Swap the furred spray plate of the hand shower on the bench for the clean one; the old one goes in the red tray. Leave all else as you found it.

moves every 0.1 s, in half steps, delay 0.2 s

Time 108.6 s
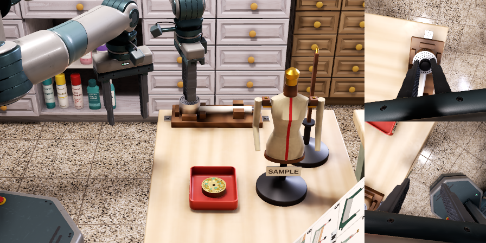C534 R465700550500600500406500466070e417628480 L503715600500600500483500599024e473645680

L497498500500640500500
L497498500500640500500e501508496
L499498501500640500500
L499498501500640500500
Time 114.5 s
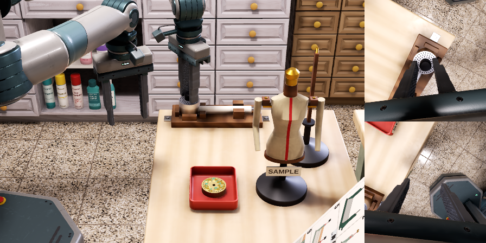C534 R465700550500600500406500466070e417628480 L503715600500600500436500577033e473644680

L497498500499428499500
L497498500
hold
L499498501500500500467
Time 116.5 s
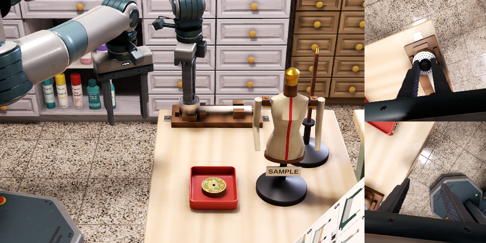C534 R465700550500600500406500466070e417628480 L503715600500600500534500594025e474646680

L497498500499640499500
L497498500499640499500
L497498500500642500500e501510496
L499498499500642500500
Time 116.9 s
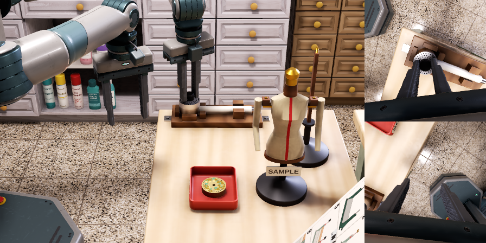C534 R465700550500600500406500466070e417628480 L503715600500600500593500538025e474647680

L499498499500640500500
L497498500500640500500e501508496
L497498500499640501500
L497498500499640501500
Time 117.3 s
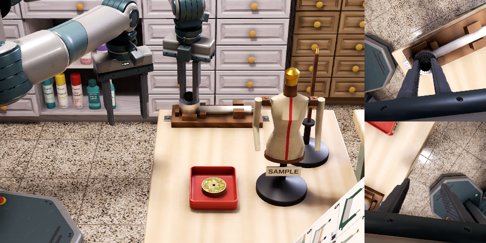C534 R465700550500600500406500466070e417628480 L503715600500600500590500457025e474649680

L497498500499640501500e501508496
L497498500500640500500
L497498500500640500500
L497498500500640500500e501508496
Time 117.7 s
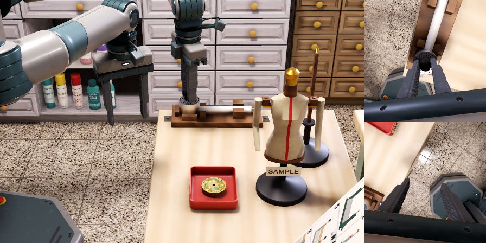C534 R465700550500600500406500466070e417628480 L503715600500600500529500404025e474650680

L497498500500640500500
L497498500500616500500
L497498500500572500500
hold
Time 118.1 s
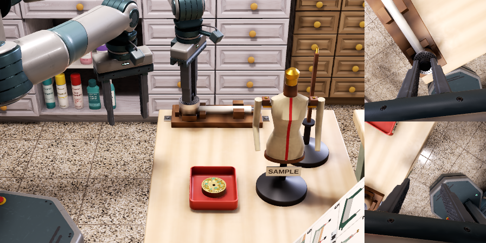C534 R465700550500600500406500466070e417628480 L503715600500600500448500414025e474651680

hold
hold
hold
L497498500500500500510
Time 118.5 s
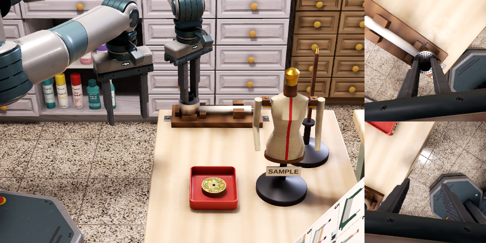C534 R465700550500600500406500466070e417628480 L503715600500600500424500435025e474652680

L497498500500500500508
hold
hold
L499498501500492500500
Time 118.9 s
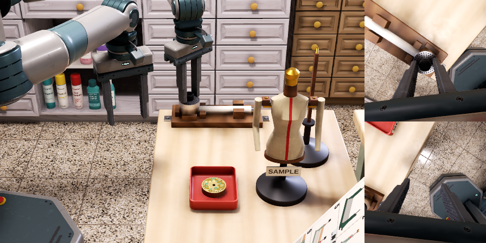C534 R465700550500600500406500466070e417628480 L503715600500600500424500435033e474652680

L499498501500454500500e500496497
L499498501500410500500
L499498501500378500500
L499498501500364500500e500496497
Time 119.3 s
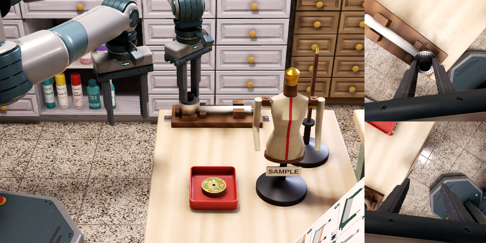C534 R465700550500600500406500466070e417628480 L503716600500600500430500429033e474652680

L499498501500360500500
L499498501500360500500
L497498500500360500500e500496497
L497498500500360500500
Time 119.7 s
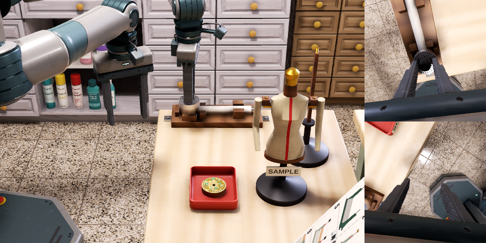C534 R465700550500600500406500466070e417628480 L503715600500600500498500400033e474650680

L499498501500360500500
L499498501500360500500e501496493
L499498501500360500500
L497498500500360500500e500488494
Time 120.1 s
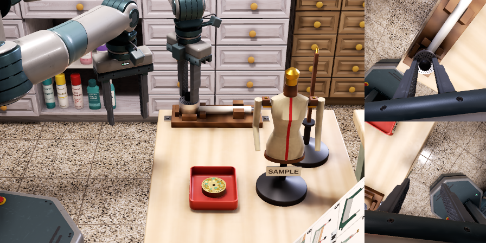C534 R465700550500600500406500466070e417628480 L503715600500600500572500431033e474650680

L497498500500360500500
L499498501500360500500
L499498501500360500500
L499498501500360500500e500492494
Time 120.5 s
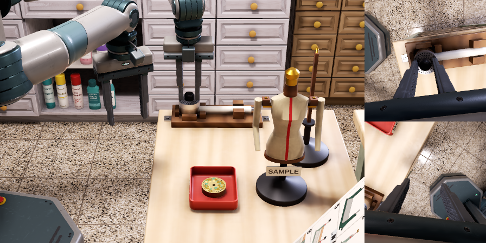C534 R465700550500600500406500466070e417628480 L503716600500600500600500507033e474648680

L497498500500360500500
L497498500500360500500
L497498500500360500500
L499498501500360500500e500490494
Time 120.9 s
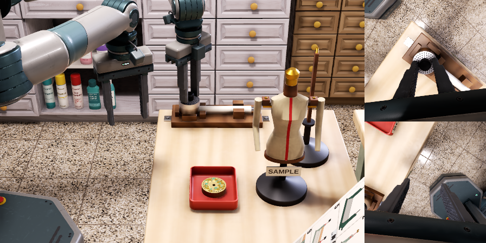C534 R465700550500600500406500466070e417628480 L503716600500600500562500579033e474647680

L499498501500360500500
L499496501500360500500
L497498500500360500500
L497498500500366500500e500494494
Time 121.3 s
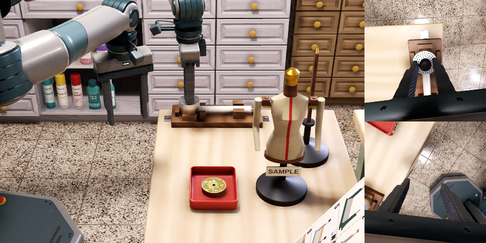C534 R465700550500600500406500466070e417628480 L503715600500600500483500599033e473645680

L497498500500406500500
L499498501500450500500
hold
L499498501499496499467
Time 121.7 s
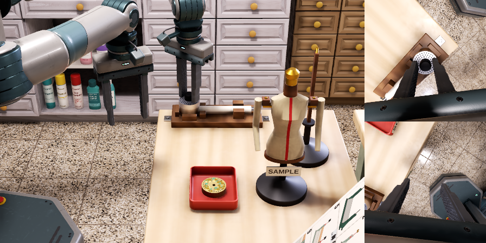C534 R465700550500600500406500466070e417628480 L503716600500600500420500560033e473644679

hold
hold
hold
L497498500500508500500
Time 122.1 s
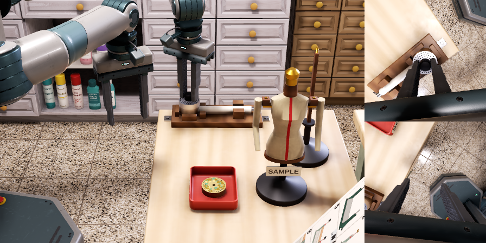C534 R465700550500600500406500466070e417628480 L503716600500600500416500554025e473643680

L497498500500546500500
L497498500500590500500e501508496
L497498500500624500500
L497498500500636500500
